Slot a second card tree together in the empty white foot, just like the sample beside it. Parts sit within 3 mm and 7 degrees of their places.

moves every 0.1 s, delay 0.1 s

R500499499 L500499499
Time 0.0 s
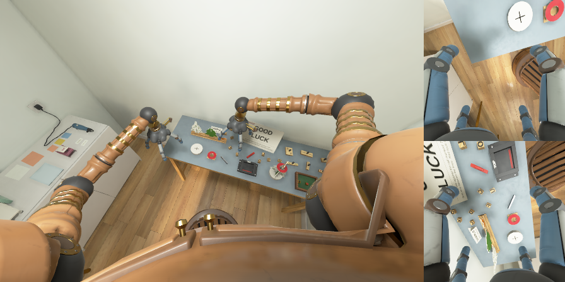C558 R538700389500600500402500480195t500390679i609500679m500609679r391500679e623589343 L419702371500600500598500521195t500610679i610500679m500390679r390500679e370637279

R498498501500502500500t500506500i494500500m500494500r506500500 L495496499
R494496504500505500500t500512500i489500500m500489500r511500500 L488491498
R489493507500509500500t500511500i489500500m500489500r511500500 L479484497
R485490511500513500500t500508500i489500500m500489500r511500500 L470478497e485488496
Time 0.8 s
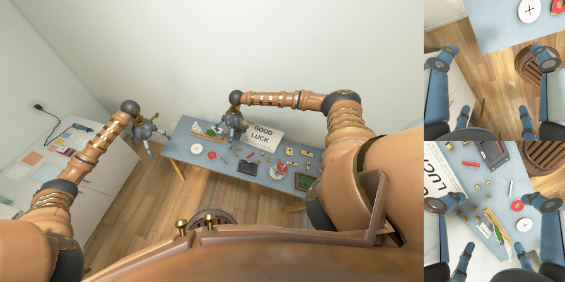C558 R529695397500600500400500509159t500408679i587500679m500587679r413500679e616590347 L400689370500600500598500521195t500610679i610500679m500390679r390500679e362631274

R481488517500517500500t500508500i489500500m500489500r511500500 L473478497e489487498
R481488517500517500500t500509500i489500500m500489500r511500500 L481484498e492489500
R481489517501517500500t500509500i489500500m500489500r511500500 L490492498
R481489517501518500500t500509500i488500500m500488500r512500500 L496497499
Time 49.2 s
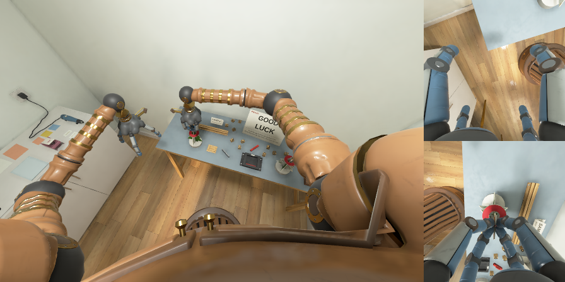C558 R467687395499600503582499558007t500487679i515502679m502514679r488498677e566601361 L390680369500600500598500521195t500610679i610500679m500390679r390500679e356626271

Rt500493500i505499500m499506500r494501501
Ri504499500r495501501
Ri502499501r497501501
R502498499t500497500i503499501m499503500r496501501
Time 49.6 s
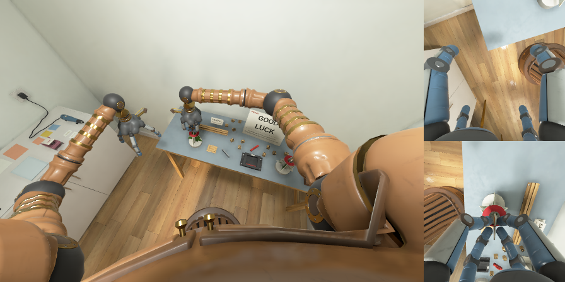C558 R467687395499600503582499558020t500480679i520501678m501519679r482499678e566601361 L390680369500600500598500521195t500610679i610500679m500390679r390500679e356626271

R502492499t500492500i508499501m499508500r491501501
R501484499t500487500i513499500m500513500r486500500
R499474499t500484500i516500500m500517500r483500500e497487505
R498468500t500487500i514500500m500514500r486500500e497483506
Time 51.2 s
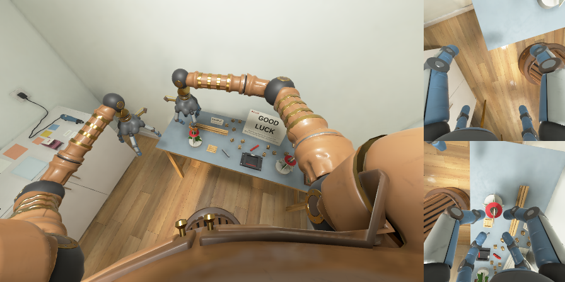C558 R463666395499600503582499558062t500459679i541500679m500540679r460500679e565590364 L390680369500600500598500521195t500610679i610500679m500390679r390500679e356626271

hold
hold
hold
hold
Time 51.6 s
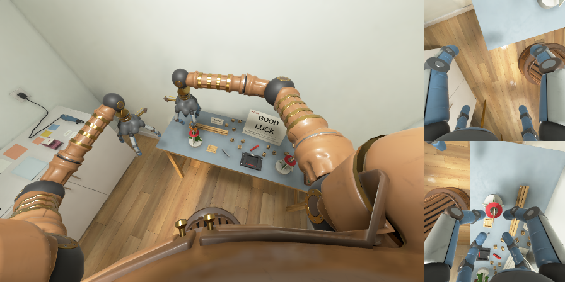C558 R463666395499600503582499558062t500459679i541500679m500540679r460500679e565590364 L390680369500600500598500521195t500610679i610500679m500390679r390500679e356626271

done
